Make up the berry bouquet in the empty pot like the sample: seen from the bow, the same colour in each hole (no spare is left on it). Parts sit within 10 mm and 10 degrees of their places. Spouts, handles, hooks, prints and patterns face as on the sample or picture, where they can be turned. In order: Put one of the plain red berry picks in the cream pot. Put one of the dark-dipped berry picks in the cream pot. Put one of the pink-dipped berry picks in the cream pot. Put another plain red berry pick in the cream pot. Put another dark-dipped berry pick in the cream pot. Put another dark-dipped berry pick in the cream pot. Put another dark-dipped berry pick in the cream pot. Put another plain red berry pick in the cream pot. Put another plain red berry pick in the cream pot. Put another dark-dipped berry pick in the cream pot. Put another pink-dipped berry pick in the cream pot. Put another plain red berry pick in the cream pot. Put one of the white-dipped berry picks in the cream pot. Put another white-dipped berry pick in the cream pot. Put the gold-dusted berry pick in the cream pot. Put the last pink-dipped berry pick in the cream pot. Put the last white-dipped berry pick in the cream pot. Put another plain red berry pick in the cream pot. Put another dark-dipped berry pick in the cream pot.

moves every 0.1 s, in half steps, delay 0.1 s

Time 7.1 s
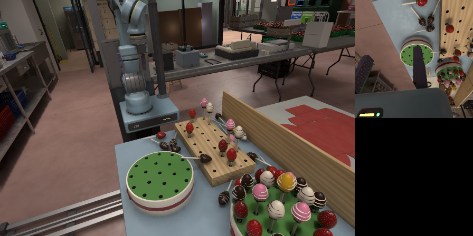C530 R461551445500600500594500533072e432483520

hold
B500504500
B500514500
B500528500
B500540500
B500550500
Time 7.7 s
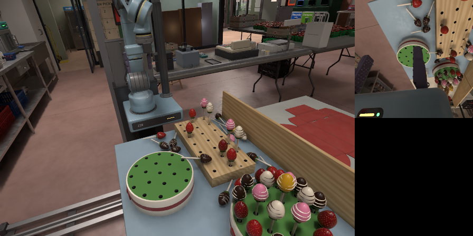C530 R469551448500600500594500533072e437483522

B500556500
B500559500
B500558500
B500552500
B500543500
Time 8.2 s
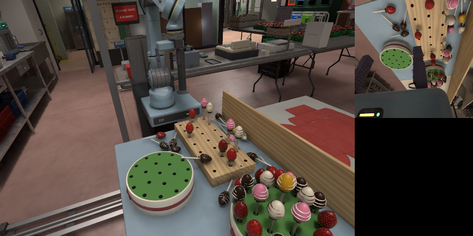C530 R498551458499600500594500533072e466483533

B500532500
B500520500
B500507500
hold
hold
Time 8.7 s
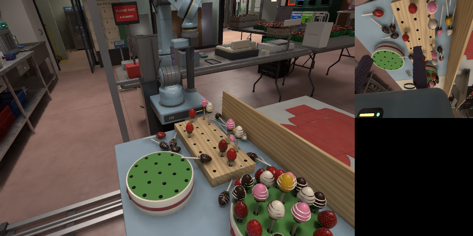C530 R510551463499600500594501533072e481483538

hold
hold
hold
R500504500
R500514500e500514500
R500528500e500530500
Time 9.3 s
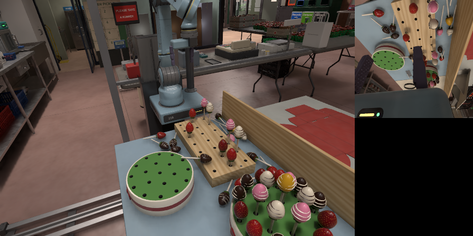C530 R510551462500600500594500533072e480483538

R500540500e500540500
R500548500e501542498
R500550500e501542498
R500544500e500540500
R500540500e500540500
